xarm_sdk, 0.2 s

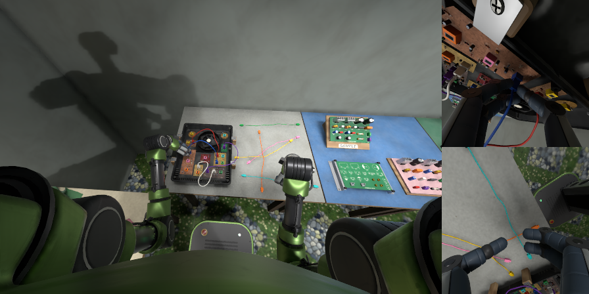R 378 -256 123, 0 1 -100, -89 46 0, 23, tips 0 -20 129, 12 19 131, -12 19 131. L 530 214 50, 14 -57 -81, 83 51 -22, 0, tips 0 9 146, 12 -11 144, -12 2 138. Base. Camera 102 5 802, 52 3 -85, 6 -100 0
right.set_servo_cartesian([378.1, -256.3, 123.1, 180.0, 0.4, -117.2])
right.set_gripper_position(152)
right.move_thumb(0.0, -20.4, 129.4)
right.move_index(11.5, 19.0, 130.8)
right.move_middle(-11.5, 19.5, 130.7)
left.set_servo_cartesian([530.4, 214.0, 50.3, -164.8, 33.2, 130.0])
left.set_gripper_position(0)
left.move_thumb(0.0, 9.3, 146.1)
left.move_index(11.5, -11.5, 143.8)
left.move_middle(-11.5, 1.6, 137.9)
base.move(0.0, 0.0, 0.0)

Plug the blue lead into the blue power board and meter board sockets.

right.set_servo_cartesian([377.8, -256.4, 123.0, 180.0, 0.4, -117.2])
right.set_gripper_position(155)
right.move_thumb(0.0, -20.7, 129.5)
right.move_index(11.5, 19.1, 131.2)
right.move_middle(-11.5, 19.4, 131.0)
left.set_servo_cartesian([530.2, 214.1, 46.7, -164.9, 33.3, 130.0])
left.move_thumb(0.0, -10.0, 137.0)
left.move_index(11.5, 11.2, 132.3)
left.move_middle(-11.5, 4.9, 136.0)
base.move(0.0, -0.1, 0.0)
